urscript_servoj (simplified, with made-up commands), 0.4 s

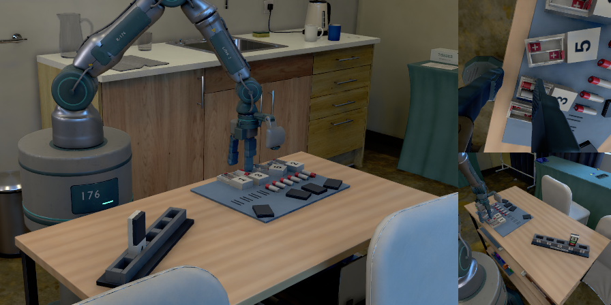R joints -62 39 109 -3 31 143, 278 458 37, 4 0 -100, 97 22 4, 55. Torso joints 125. Base. Camera 1773 -577 697, -80 51 -32, 53 84 2
servoj([-1.0898, 0.6771, 1.9100, -0.0607, 0.5342, 2.4879])
rq_move(99)
set_torso([0.125])
set_base([0.000, 0.000, 0.0000])

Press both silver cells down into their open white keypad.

servoj([-1.0867, 0.6605, 1.9162, -0.0544, 0.5420, 2.4782])
